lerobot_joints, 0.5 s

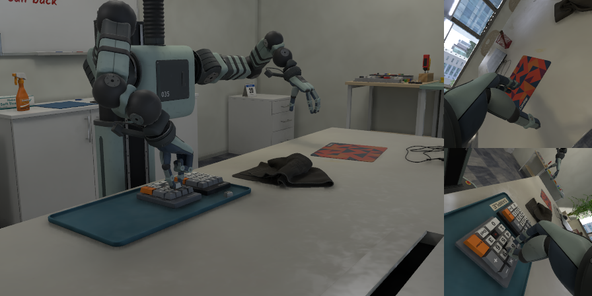R joints 124 26 -29 78 -67 -48 -79, 460 -341 47, 0 1 -100, -2 100 1, 3, tips 13 29 105, 13 53 106, 6 37 56, -9 35 50. L joints 132 98 78 133 83 3 -59, 377 378 128, 1 0 -100, -100 8 -1, 77, tips 12 6 104, 17 -82 106, 4 -85 105, -11 -85 102. Torso joints 591. Base. Camera 1171 -1070 334, -61 77 -20, 78 62 -1
{"right_j1.pos": 124.1, "right_j2.pos": 25.9, "right_j3.pos": -28.8, "right_j4.pos": 78.3, "right_j5.pos": -67.4, "right_j6.pos": -47.8, "right_j7.pos": -79.4, "right_grip.pos": 4, "right_thumb_x.pos": 12.8, "right_thumb_y.pos": 29.4, "right_thumb_z.pos": 104.8, "right_index_x.pos": 12.6, "right_index_y.pos": 52.6, "right_index_z.pos": 106.4, "right_middle_x.pos": 5.6, "right_middle_y.pos": 37.4, "right_middle_z.pos": 55.7, "right_ring_x.pos": -8.6, "right_ring_y.pos": 35.2, "right_ring_z.pos": 49.8, "left_j1.pos": 132.0, "left_j2.pos": 97.6, "left_j3.pos": 78.0, "left_j4.pos": 132.6, "left_j5.pos": 83.2, "left_j6.pos": 3.1, "left_j7.pos": -58.9, "left_grip.pos": 95, "left_thumb_x.pos": 12.3, "left_thumb_y.pos": 6.0, "left_thumb_z.pos": 104.3, "left_index_x.pos": 17.4, "left_index_y.pos": -81.8, "left_index_z.pos": 106.5, "left_middle_x.pos": 3.5, "left_middle_y.pos": -84.8, "left_middle_z.pos": 105.0, "left_ring_x.pos": -10.7, "left_ring_y.pos": -84.9, "left_ring_z.pos": 102.5, "t1.pos": 590.5, "forward.pos": 0.0, "left.pos": 0.0, "turn_left.pos": 0.0}

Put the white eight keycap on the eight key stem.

{"right_j1.pos": 123.3, "right_j2.pos": 25.8, "right_j3.pos": -28.7, "right_j4.pos": 78.2, "right_j5.pos": -67.3, "right_j6.pos": -47.4, "right_j7.pos": -80.0, "right_grip.pos": 0, "right_thumb_x.pos": 13.1, "right_thumb_y.pos": 37.3, "right_thumb_z.pos": 102.7, "right_index_x.pos": 13.8, "right_index_y.pos": 43.7, "right_index_z.pos": 104.1, "right_middle_x.pos": 5.6, "right_middle_y.pos": 37.5, "right_middle_z.pos": 55.6, "right_ring_x.pos": -8.6, "right_ring_y.pos": 35.2, "right_ring_z.pos": 49.7, "left_j1.pos": 132.0, "left_j2.pos": 97.5, "left_j3.pos": 77.9, "left_j4.pos": 132.5, "left_j5.pos": 83.2, "left_j6.pos": 3.1, "left_j7.pos": -58.9, "left_grip.pos": 95, "left_thumb_x.pos": 12.4, "left_thumb_y.pos": 6.5, "left_thumb_z.pos": 104.5, "left_index_x.pos": 17.8, "left_index_y.pos": -85.1, "left_index_z.pos": 105.3, "left_middle_x.pos": 3.7, "left_middle_y.pos": -84.8, "left_middle_z.pos": 105.1, "left_ring_x.pos": -11.3, "left_ring_y.pos": -84.5, "left_ring_z.pos": 102.3, "t1.pos": 590.4, "forward.pos": 0.0, "left.pos": 0.0, "turn_left.pos": 0.0}
